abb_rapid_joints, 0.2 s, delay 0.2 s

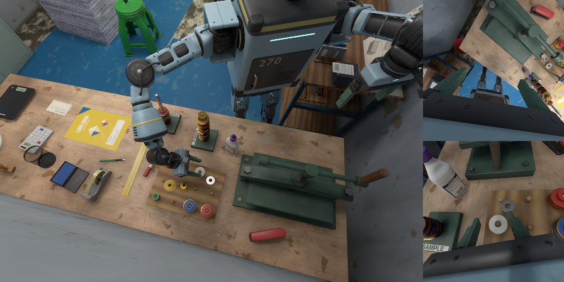R joints 95 75 -123 82 -30 55 -107, 395 -429 81, 14 69 -71, 98 -20 0, 57. L joints 121 14 -75 75 -71 116 -112, 428 61 494, 0 0 -100, 0 -100 0, 110. Torso joints 520. Base. Camera 694 -418 985, -42 7 -91, 20 98 -1
T_ROB_R: MoveAbsJ [95.1,75.4,-123.4,82.2,-29.5,55.1,-106.5], vmax, fine, tool0;
T_ROB_R: g_MoveTo 57.3;
T_ROB_L: MoveAbsJ [120.7,13.8,-74.6,74.5,-71.1,115.6,-111.7], vmax, fine, tool0;
T_ROB_L: g_MoveTo 110.0;
Set_torso [519.8];
Set_base [0.0,0.0,0.0];

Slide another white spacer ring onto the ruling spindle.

T_ROB_R: MoveAbsJ [94.5,74.4,-123.0,81.5,-29.1,54.8,-106.8], vmax, fine, tool0;
T_ROB_L: MoveAbsJ [120.7,13.8,-74.5,74.5,-71.1,115.6,-111.8], vmax, fine, tool0;
